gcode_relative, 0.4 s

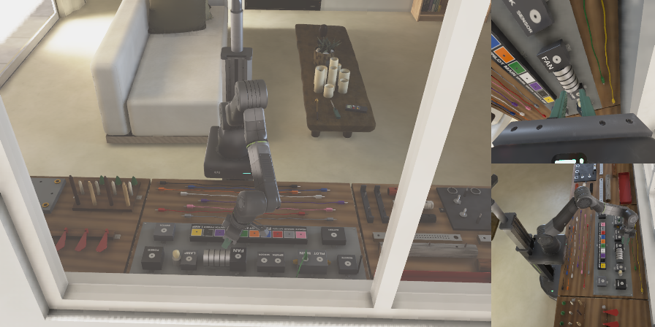R 652 10 169, -11 -36 -93, 96 -28 0, 24. Base. Camera 1779 117 1422, -78 -3 -63, -4 100 0

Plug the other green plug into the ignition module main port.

G91 G1 X15.9 Y-37.6 Z-30.9 A-9.2 B2.6 C13.0 S23.6
